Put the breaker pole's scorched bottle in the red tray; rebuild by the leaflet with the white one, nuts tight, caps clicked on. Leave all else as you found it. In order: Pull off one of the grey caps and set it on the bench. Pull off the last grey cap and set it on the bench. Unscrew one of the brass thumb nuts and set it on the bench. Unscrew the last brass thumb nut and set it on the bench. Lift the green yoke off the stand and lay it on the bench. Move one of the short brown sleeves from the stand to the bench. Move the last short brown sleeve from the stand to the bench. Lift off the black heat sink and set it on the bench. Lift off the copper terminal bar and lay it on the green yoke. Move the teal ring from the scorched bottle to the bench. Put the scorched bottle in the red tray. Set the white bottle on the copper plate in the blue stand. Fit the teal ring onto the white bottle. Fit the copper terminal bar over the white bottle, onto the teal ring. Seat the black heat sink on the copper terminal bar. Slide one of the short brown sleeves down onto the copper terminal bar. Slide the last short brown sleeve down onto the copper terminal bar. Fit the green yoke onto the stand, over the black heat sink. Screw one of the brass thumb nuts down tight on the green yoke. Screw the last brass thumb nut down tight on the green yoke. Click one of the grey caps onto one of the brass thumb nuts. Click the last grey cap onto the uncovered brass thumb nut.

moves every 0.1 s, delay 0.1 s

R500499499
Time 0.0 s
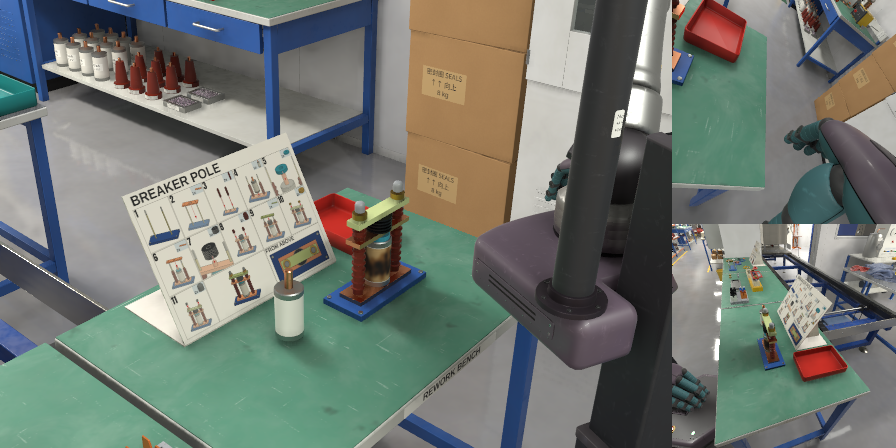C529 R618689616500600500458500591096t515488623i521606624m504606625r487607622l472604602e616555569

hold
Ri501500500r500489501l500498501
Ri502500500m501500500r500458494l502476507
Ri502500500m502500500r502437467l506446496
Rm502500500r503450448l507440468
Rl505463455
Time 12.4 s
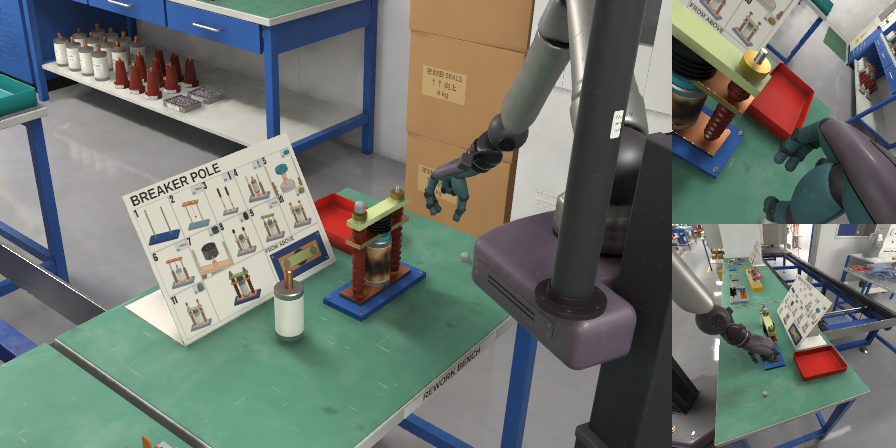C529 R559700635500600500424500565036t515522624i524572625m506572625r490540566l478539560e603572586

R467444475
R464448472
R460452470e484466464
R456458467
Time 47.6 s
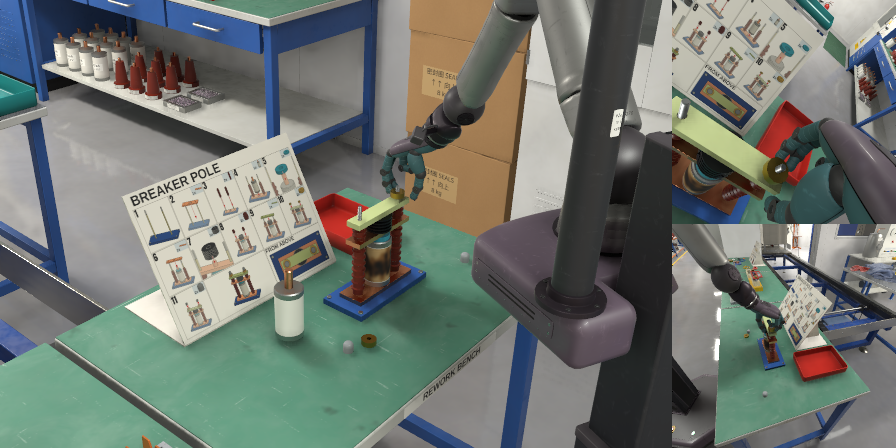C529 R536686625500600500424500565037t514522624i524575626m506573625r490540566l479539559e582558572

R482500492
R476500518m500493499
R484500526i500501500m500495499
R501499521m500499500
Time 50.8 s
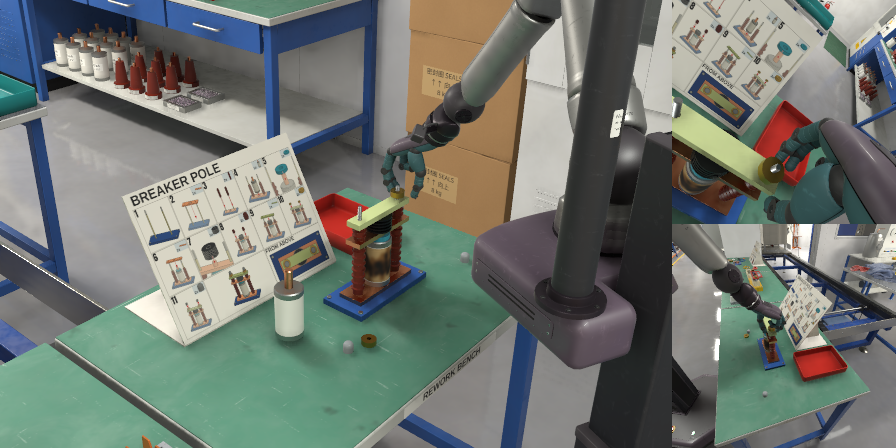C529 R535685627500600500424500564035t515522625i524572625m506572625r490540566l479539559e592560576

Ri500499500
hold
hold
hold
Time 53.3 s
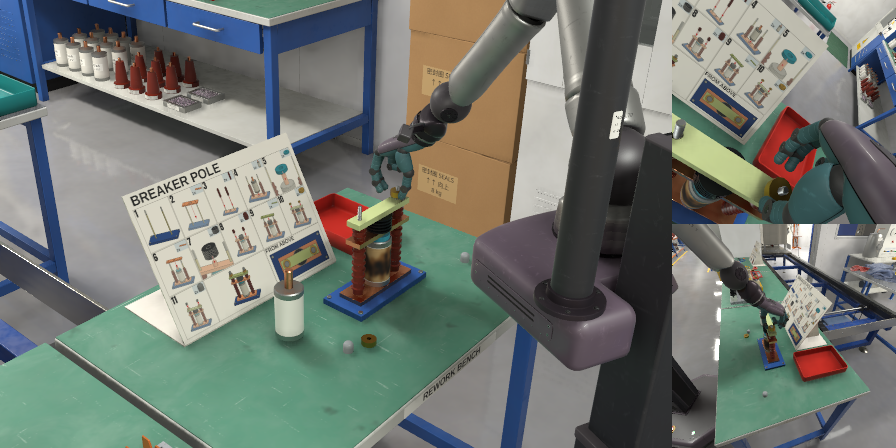C529 R532685629500600500424500565040t519517625i524572625m506572625r490540566l479539559e597564580

R521499508
R534498490t496508499
R526498481t500503500
R505498482t502500500e472482485
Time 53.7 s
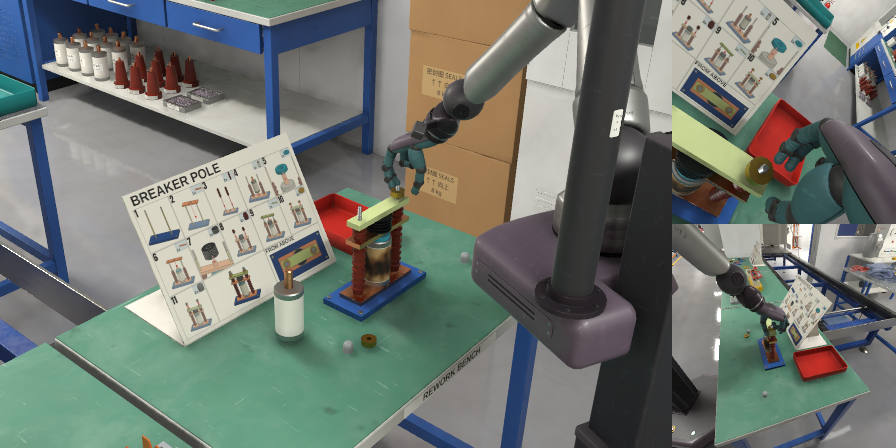C529 R539685631500600500424500565034t512523624i524572625m506572625r490540566l479539559e605566581

R483500480e449484484
R474501474e438484479
R478500466
R487499469
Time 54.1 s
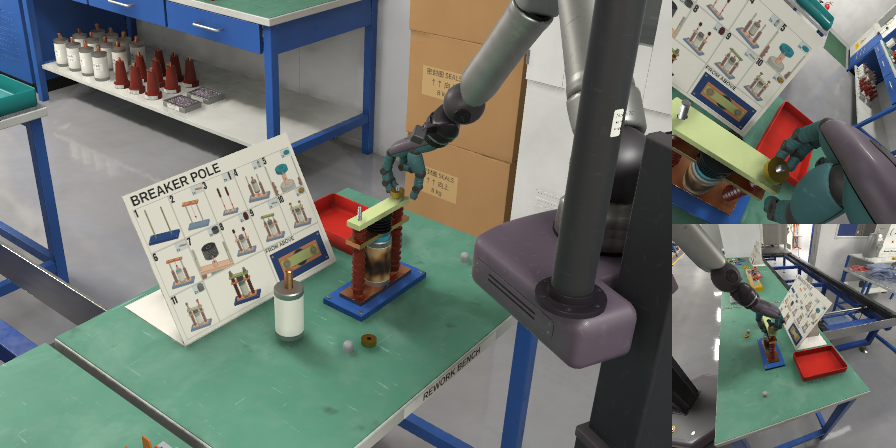C529 R536685625499600500424500565037t515522624i524575626m506574625r490540566l479539559e593559576

R482500493m501496499
R476500518m500493499
R484500527
R501500520m500499500
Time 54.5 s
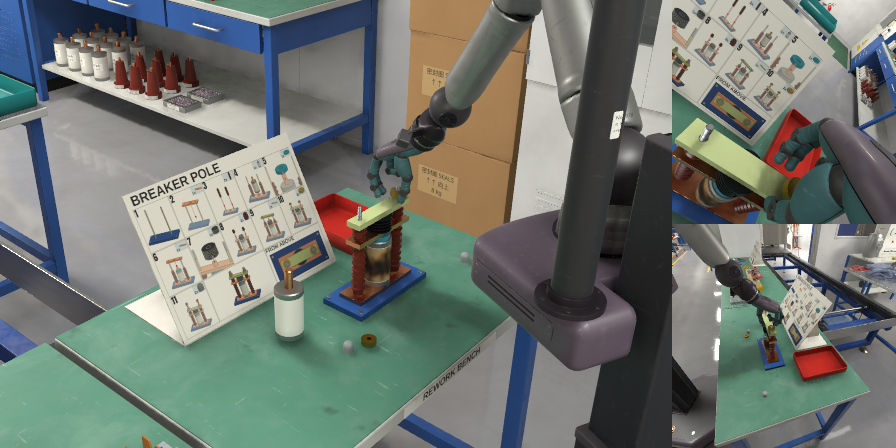C529 R529685623500600500423500564035t515522624i524572625m506572625r490540566l479539559e583558572

R516499514m500501500
R520498515
R514499521
R510499523t493502499
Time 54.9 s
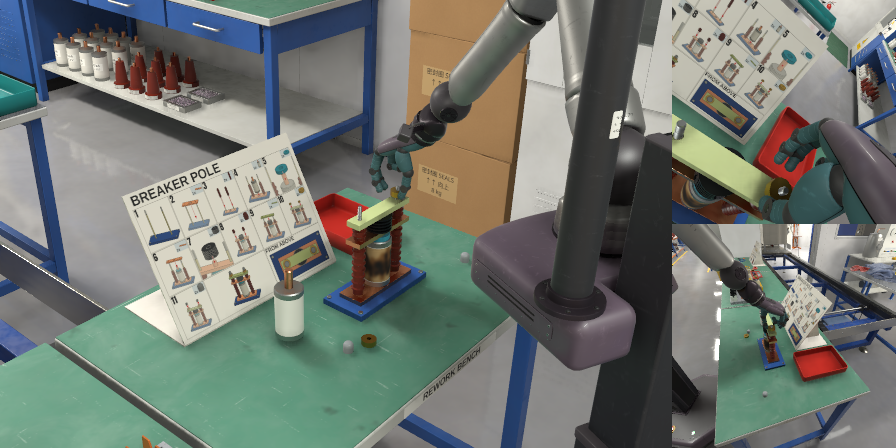C529 R532685628500600500424500564039t520518625i524572625m506572625r490540566l479539559e593562578

R521499509t493506499
R534498491t496508499
R526498481t500503500
R505498481t502500500
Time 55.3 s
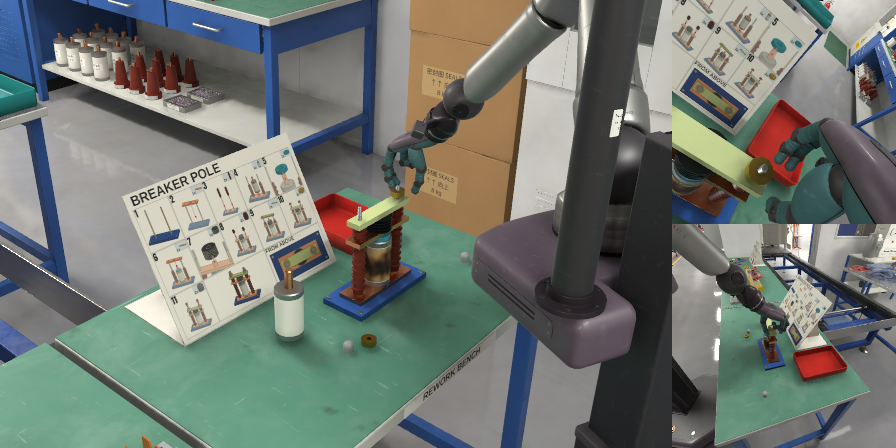C529 R539685631500600500424500564034t513523624i524572625m506572625r490540566l479539559e605566581

R483500479
R474501474
R478500466
R487499470
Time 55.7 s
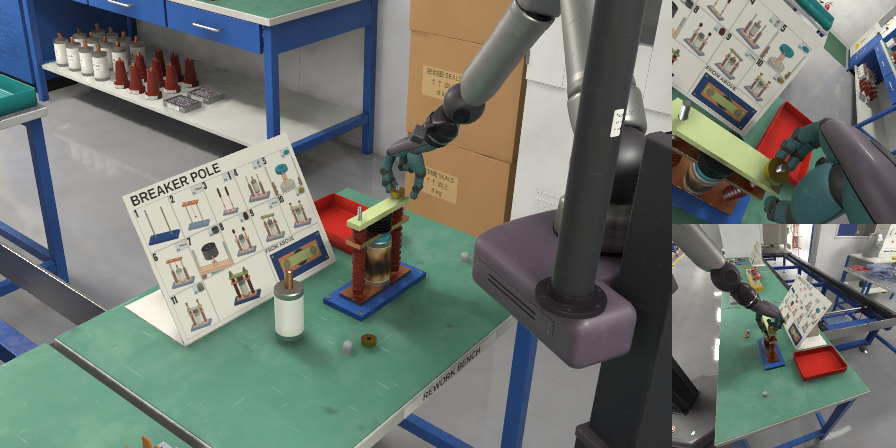C529 R535685624499600500424500565037t515522624i524574626m506574626r490540566l479539559e594559576

R484500494m500495499
R477500520m500494499
R484500527
R501499519m501500500
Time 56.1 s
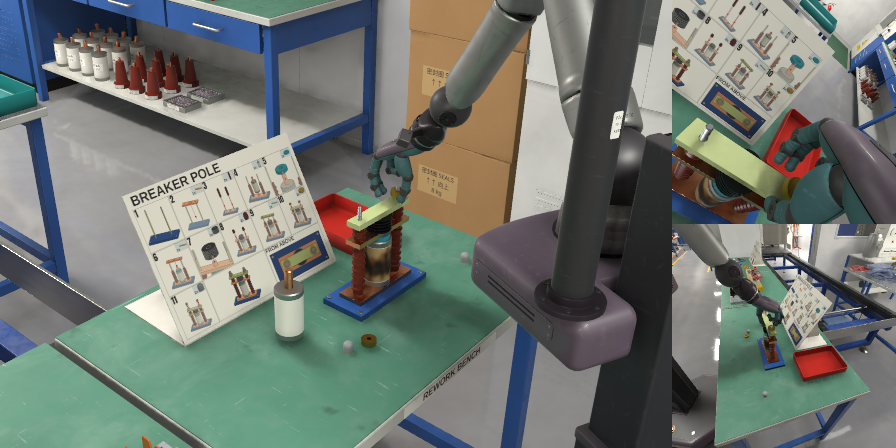C529 R529685623500600500423500564034t515522624i524572625m506571625r490540566l479539559e585558573

R516498507m500501500
R521496502t499500500i500495500m500495500
R516498501m500495500
R510501500t499500500i500495500m500495500
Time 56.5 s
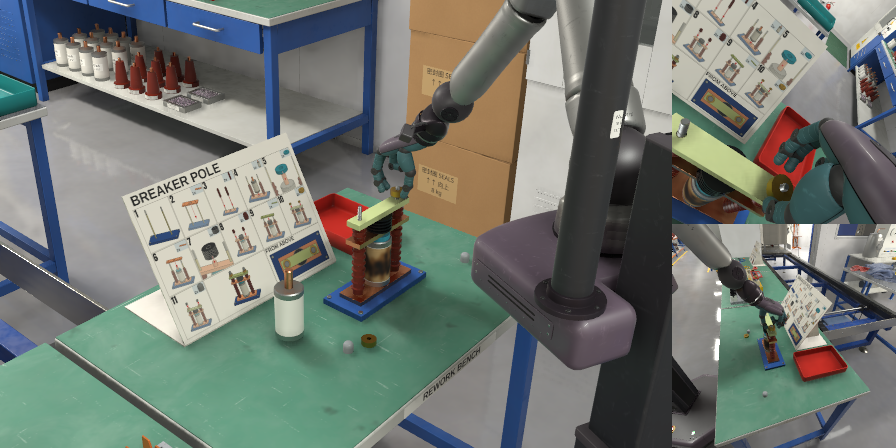C529 R533685627500600500424500565033t516521624i524569625m507569625r490540566l479539559e592561577

Ri500495500m500495500
Ri500495500m500495500
Ri500497500m500495500
Rt500503499m500499499
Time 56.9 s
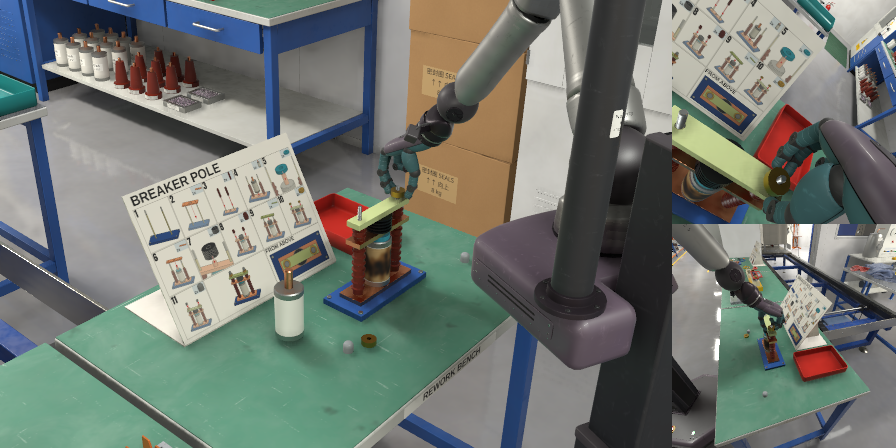C529 R534685627500600500423500564028t515521624i524564626m507563626r490540566l479539559e594561577

R501497498t500509498i499496498m499497498r500500498l500500499
R501495498t501514497i499493498m499494497r500500497l500500497
Rt501515497i499492497m499492497
Ri499491497r500500497l501501498
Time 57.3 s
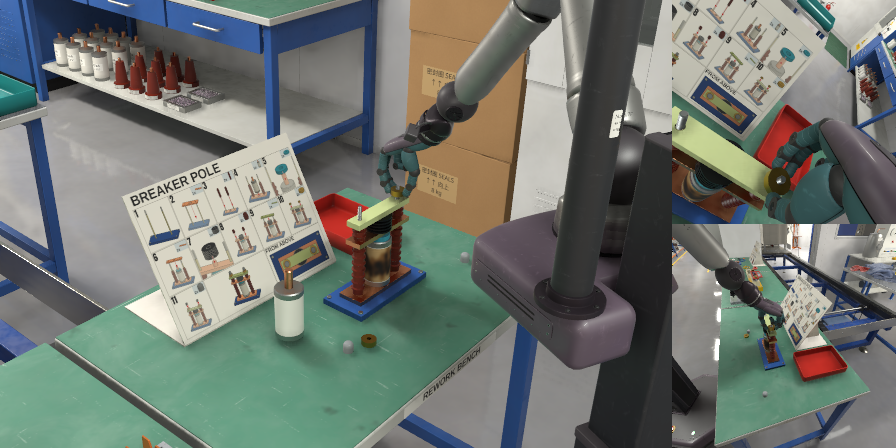C529 R534684627500600500424500564022t515526623i524564625m506563625r490540564l478540557e594561577

R501498499t501509498i499493498m500494498r500500497l501501498
Rt501510498i498492498l501501498
Rt501512497m500493497r500500497l500500498
Rt501511498l500500498
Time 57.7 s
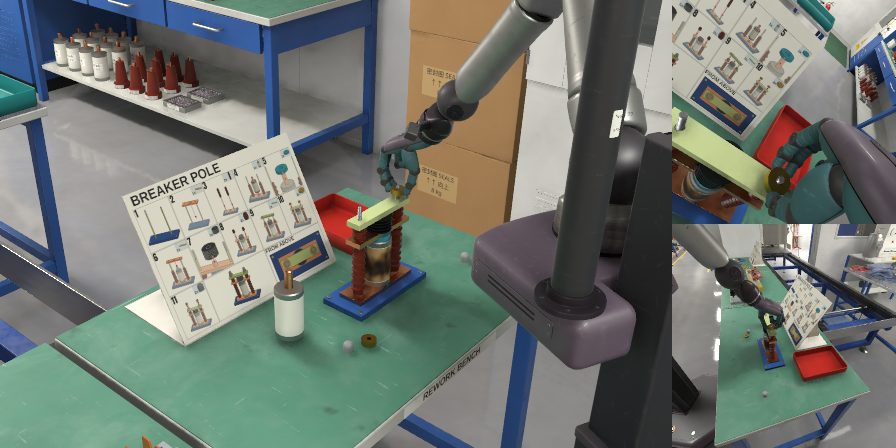C529 R534684627500600500424500564022t515526624i524563625m506563625r490540561l479541555e595560577

R501495499t501510498m500494498r500501497l500500498
R501487499t501511498m500493498l500501498
R502472499t501514496i499491497m500493497r500501498l500501498
R503454498t501509498i499493498m500495498r500501498e560500495
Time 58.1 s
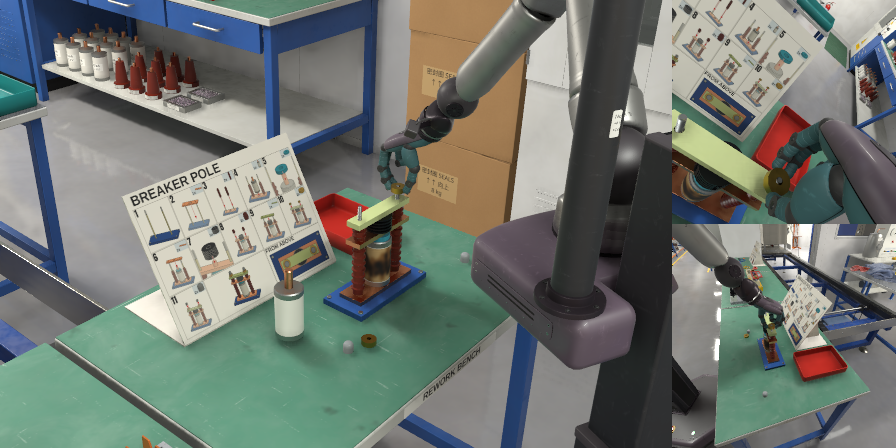C529 R534682627500600500424500564022t515526624i523563625m506562625r490541558l478541552e597560577

R513460498
R527489499t501510498r500501499
R538524500t501512497m500495498r500502499
R541549499t501514497i499492498m500494498
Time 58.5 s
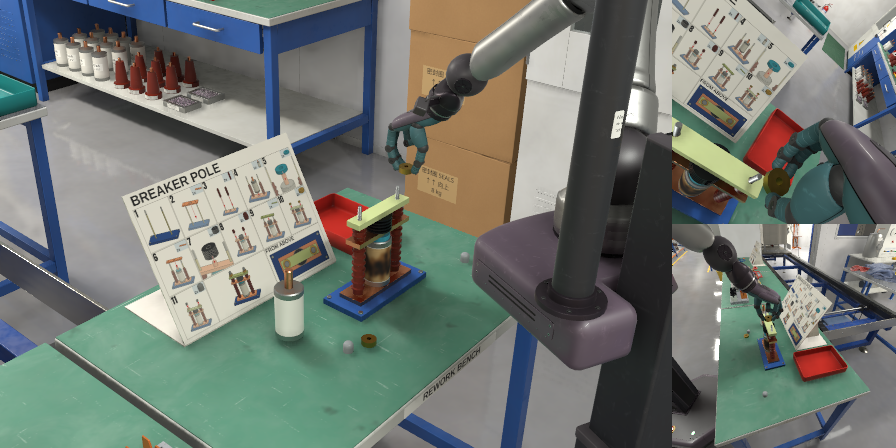C529 R539673626500600500424500565022t515525624i523563625m506562625r490542556l478542551e614560575

R540558499t501515496m500493497
R539561498i499491497
R539561499t500512497i499492498m500494498
R539562500t500510498i499494498m500496498
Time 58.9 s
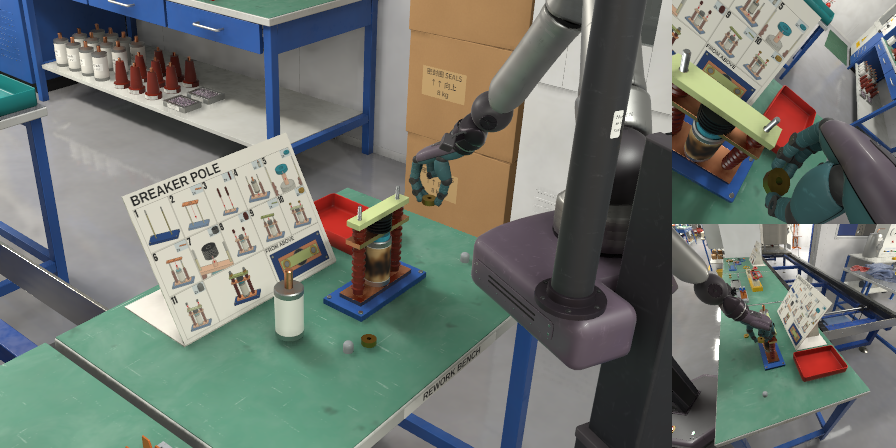C529 R551692626500600500423500564022t515526624i524563625m506562625r490543556l478542551e607563579

R538563500
R537564499
R534564499t501511497m500495498
R531564498
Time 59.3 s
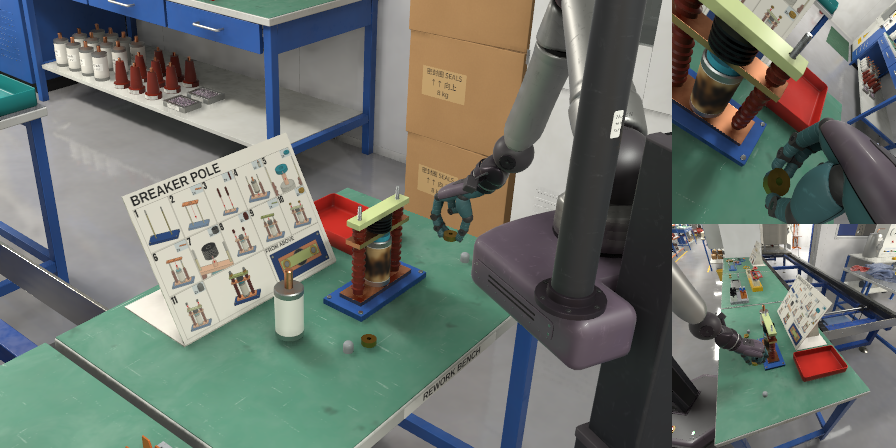C529 R565715626500600500423500564022t515525624i524563625m506562625r490543556l478542551e602579590

R525558499t501512497
R516546498t501514497i499493498m499494498
R508531499t501507499i500496499m500497499
R502518499t500499500i500499500m501500500
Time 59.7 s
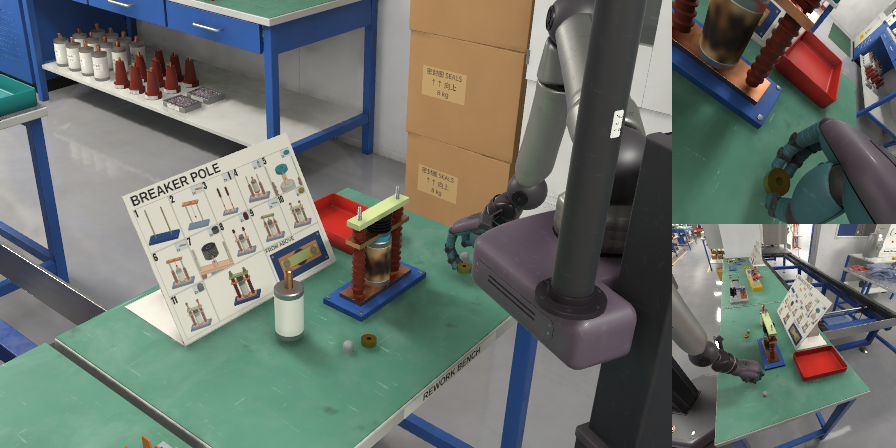C529 R571731626500600500424500564022t515526624i524563625m506562625r490543556l478542551e603592596

R500509499t500498500i500502500m500502500
Rt500496500i499504500m500504500
Rt500492500i500512500m500513500r500499502l500499501
Ri500511500m500511500r500496503l500500503
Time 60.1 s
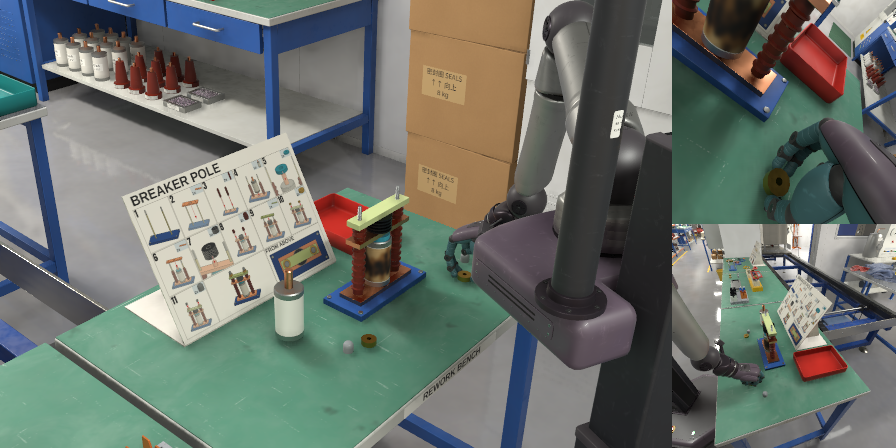C529 R571734626500600500424500564029t515522624i524566625m507565625r490543556l478542551e603596597

Rt500498500i500507500r500499505l500499503
Rr500499504l501498506
Rr500501505
Rr500499505
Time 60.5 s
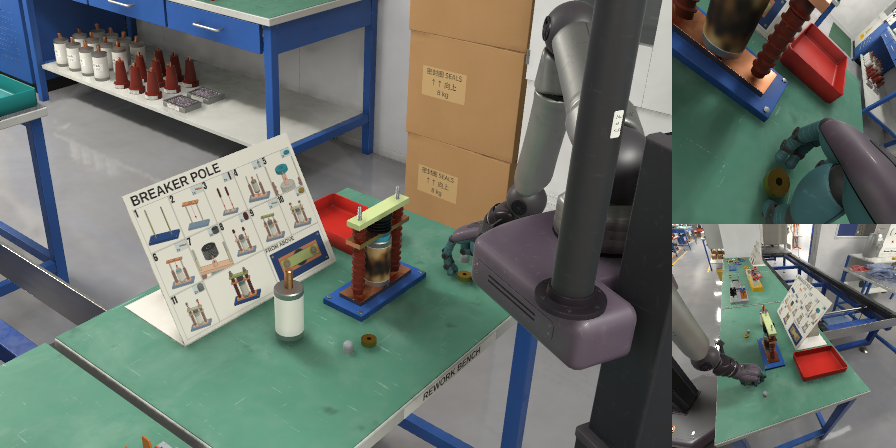C529 R571734626500600500424500564042t515518624i524575626m507575625r490541561l478539556e603596597

Rl500500502
R500499499r500500502
Rr500500501
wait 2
R499491498
R497482497t500498500i500502500m500502500
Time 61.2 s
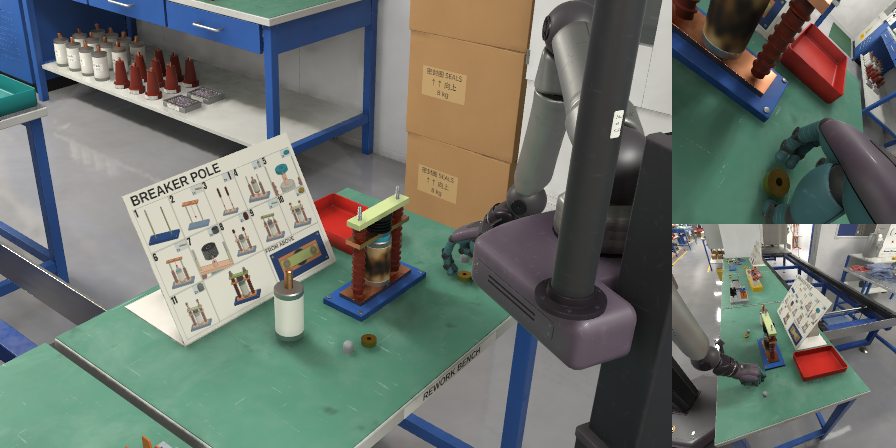C529 R571734626500600500424500564042t515518624i524575626m506575625r490540566l478539559e603596597

R490466493
R481454487t500499500
R472445482
R466442479
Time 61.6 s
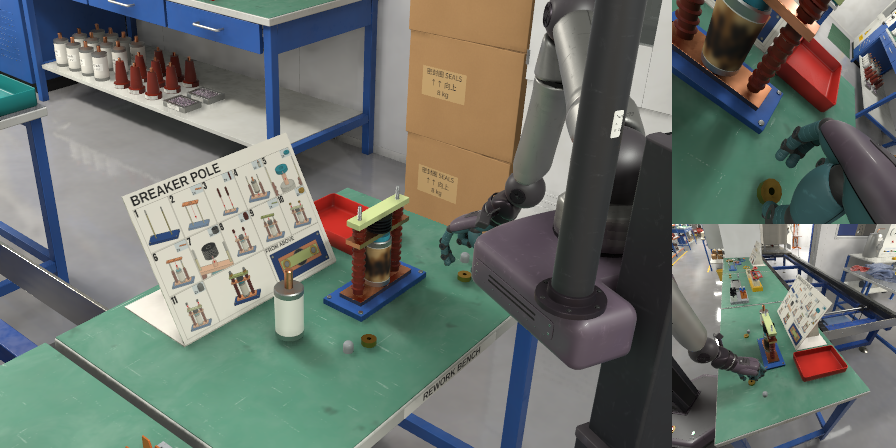C529 R568726625500600500424500564045t515517624i524577626m507577625r490540566l478539559e601588595

R463442477
R462442476
R462442476
R462442476
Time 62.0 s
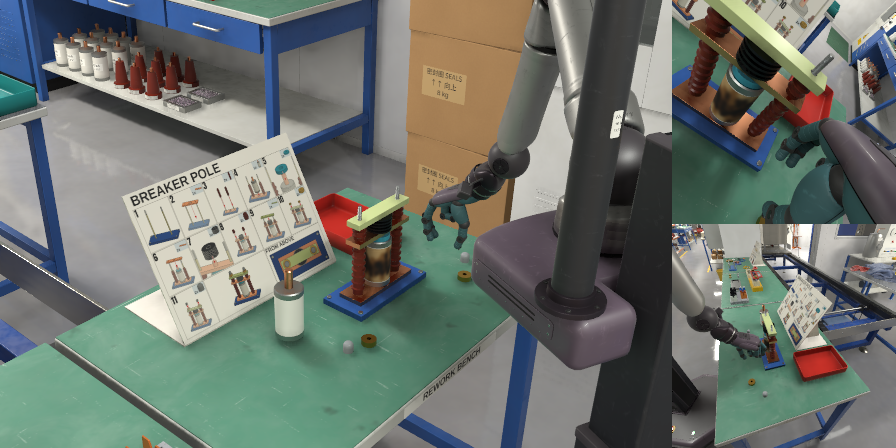C529 R557707618500600500424500564045t515517624i524577626m507577625r490540566l478539559e594570585

R461442477
R458444480
R452451488
R447462498
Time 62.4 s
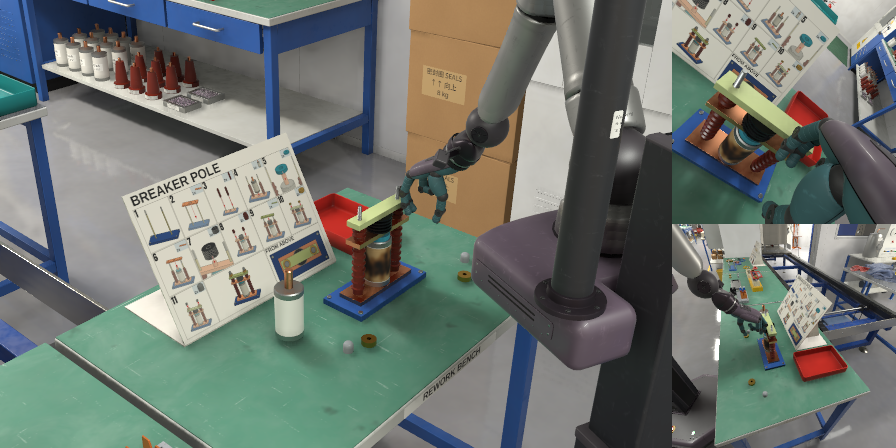C529 R544688611500600500424500565045t515517624i524577626m507577625r490540566l478539559e589555570

R450487510
R457511517
R473526515
R486528509t500505500i500495500m500495500
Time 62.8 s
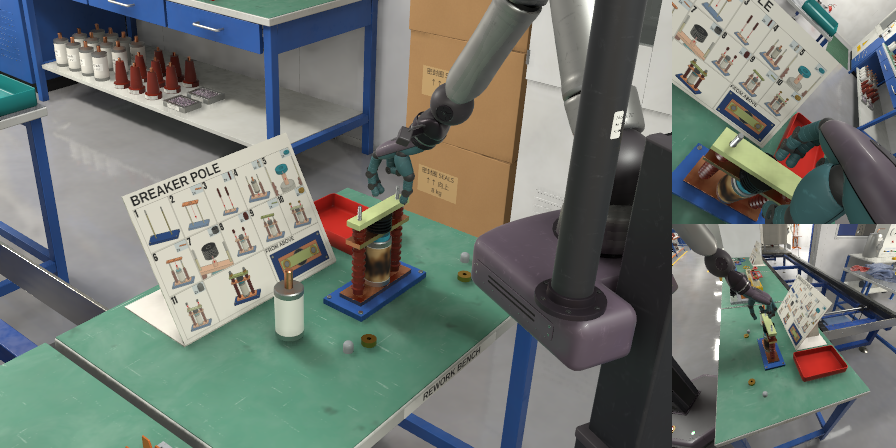C529 R526682613500600500424500564045t515517624i524577626m507577625r490540566l478539559e580556569

R497520503
R501512500t500505500i500495500m500495500
Rt500504500i500495500m500495500
Rt500503500i500495500m500495500
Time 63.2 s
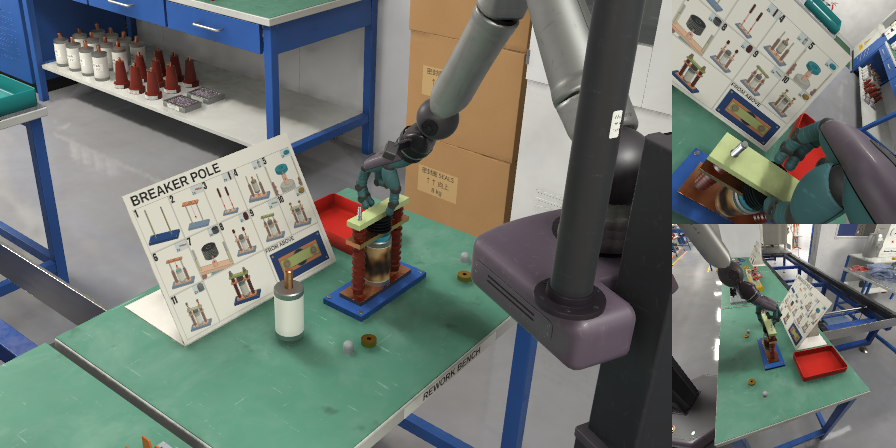C529 R524689615500600500424500564036t515522624i524572626m507572625r490540566l478539559e576559571

Rt500503500i500494500m500495500
R501500499t500501500i500499500m500498500
Rt501507499i500497499m500497499r500500499
Rt501515497i499493498m499494498r500500497l501500497
Rt502521494i499489497m499491496
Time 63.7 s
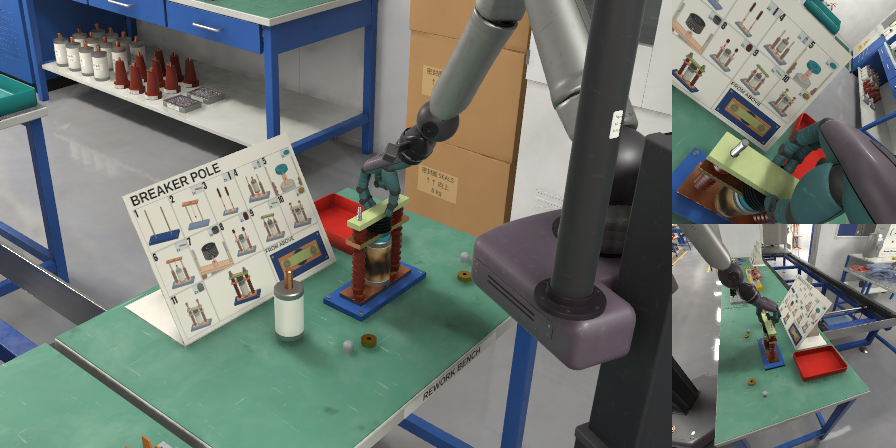C529 R524689615500600500424500564030t515524624i524568626m507568625r490540566l478539559e575559571

Rr500500497
Rt502521494i499488497m500489496r500500497l501501498
Rl501501498
R501495499i498488497r500500497l500500498
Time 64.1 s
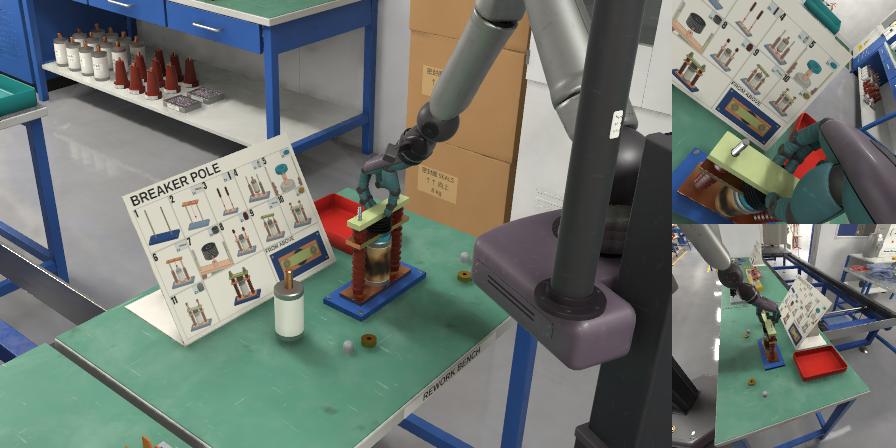C529 R524689615500600500424500564027t515526624i524567625m506567625r490540561l479540555e575559571

R501488499l500500498
R501473499r500501497l500500498
R502455500
R508455495l500501498
